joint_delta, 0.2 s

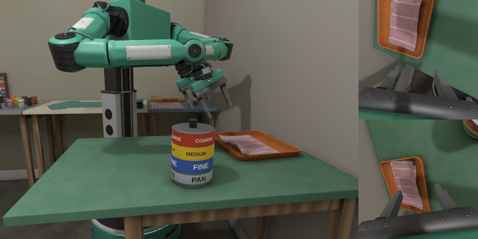R joints 49 50 -57 98 -111 65 -99, 647 -255 174, 31 34 -88, -59 -66 -47, 70. L joints 74 -6 -98 89 59 -104 53, 495 -112 171, 30 32 -90, -60 -67 -43, 70. Torso joints 759. Base. Camera 954 -959 297, -54 82 -21, 83 55 1

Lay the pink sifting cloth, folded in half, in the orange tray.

done
